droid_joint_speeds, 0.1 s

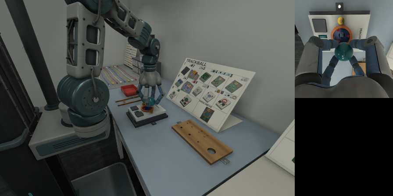R joints 76 -101 8 120 0 52 70, 390 -26 906, 0 0 -100, 71 -70 0, 48, tips 0 -33 157, 33 0 157, 0 34 157, -33 0 158. Torso joints 551. Base. Camera 122 -572 1224, 37 81 -45, 90 -43 -2

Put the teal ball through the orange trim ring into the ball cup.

[-0.07, -0.12, 0.09, 0.09, 0.00, -0.19, 0.19, 0.80, 0.000, 0.000, 0.000, 0.000, 0.000, 0.000, 0.000, 0.000, 0.000, 0.000, 0.000, 0.000, 0.000, 0.000, 0.000, 0.00]
